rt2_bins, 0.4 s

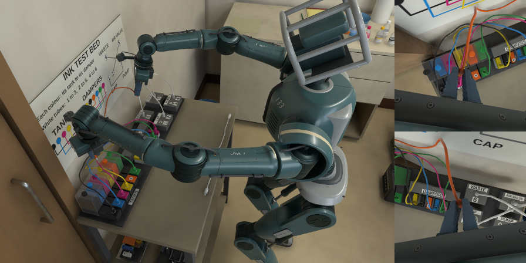R 674 -49 218, 28 14 -95, 45 -90 0, 10. L 671 296 225, 26 -18 -95, -56 -83 0, 10. Base. Camera 142 836 986, 22 -67 -71, -96 -28 -3

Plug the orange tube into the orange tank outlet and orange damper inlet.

0 134 195 105 147 90 86 255 127 94 94 106 94 163 255 128 128 128
